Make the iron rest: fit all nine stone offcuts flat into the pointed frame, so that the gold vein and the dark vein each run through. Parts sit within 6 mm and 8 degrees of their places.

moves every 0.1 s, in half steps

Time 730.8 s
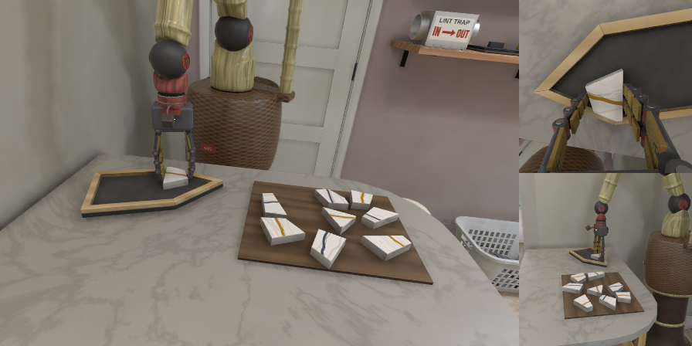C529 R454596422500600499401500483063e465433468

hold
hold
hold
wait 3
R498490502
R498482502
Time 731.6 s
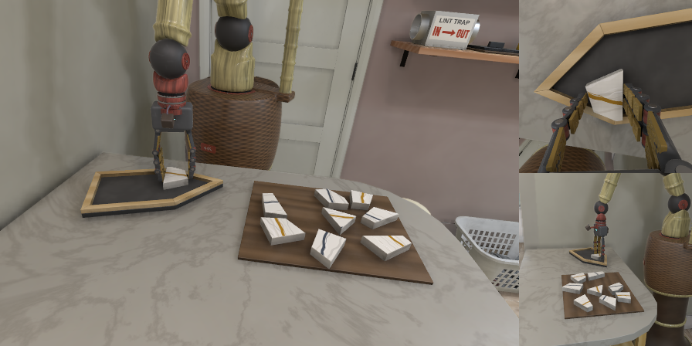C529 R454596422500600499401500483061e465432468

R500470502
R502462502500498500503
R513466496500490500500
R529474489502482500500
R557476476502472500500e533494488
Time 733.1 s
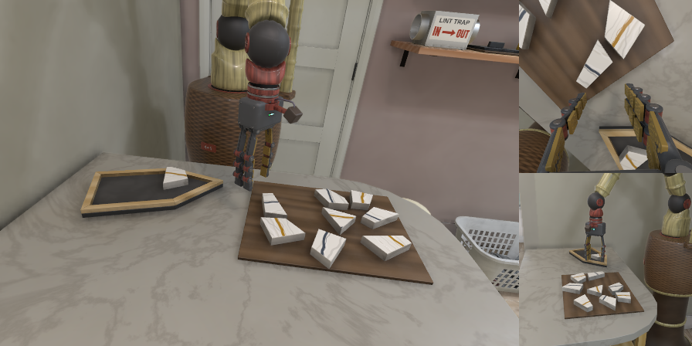C529 R508582400499600500440500420064e495432465

R597498461500464498500
R595500461500464498500
R595500461500462498500
R595500461497462496500
R595502463497464496500
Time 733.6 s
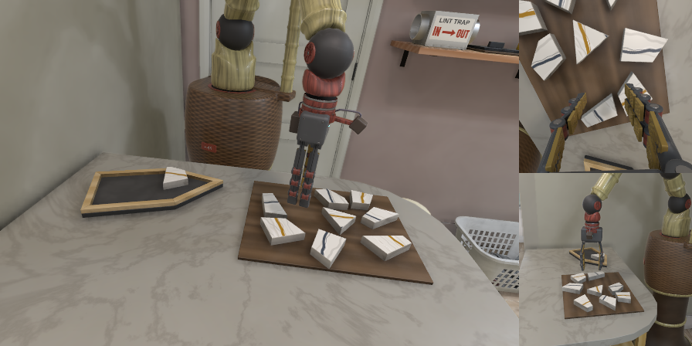C529 R535583388500600500471500404064e509440459

R595504463500464498500
R595506461500464498500
R595510461500464498500
R593512464500464498500
R586512467498464498500
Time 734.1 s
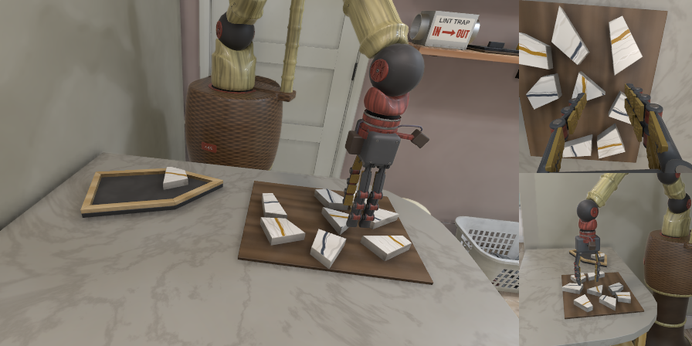C529 R561586377500600501505501400064e523453453

R574514471498464498500
R559512478498462498500
R544512484500462498500
R531510489499464496500
R519508493500466498500
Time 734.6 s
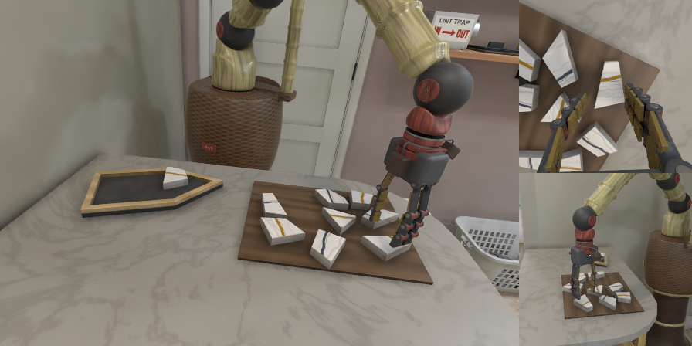C529 R576590371500600501539501408064e531465449

R510502496498476498500
R504500501498488498500
hold
hold
R498496502500500500500
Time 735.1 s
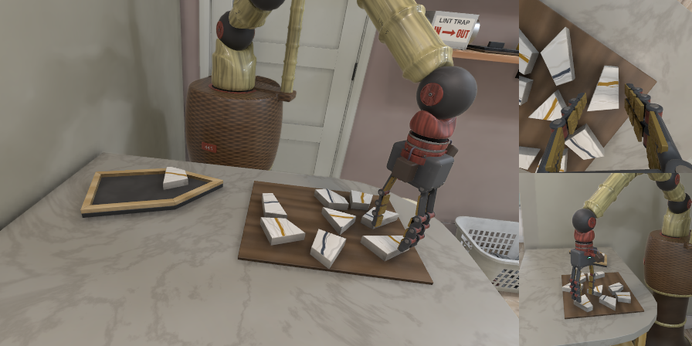C529 R578591370501600500550499413064e532466449

hold
R498498502
R499504504
R499510504
R499518504
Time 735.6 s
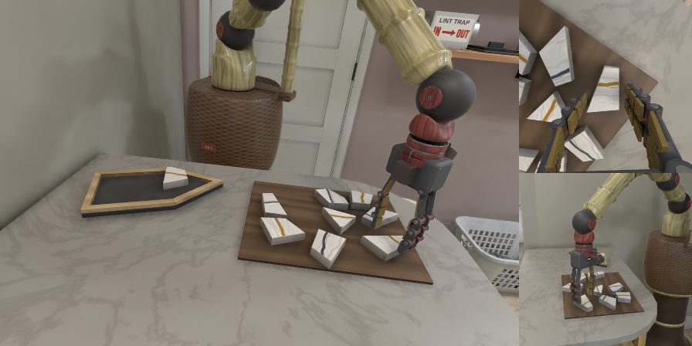C529 R578592370501600500550500413064e532467448

R499522504
R499520504
R498512502
hold
hold
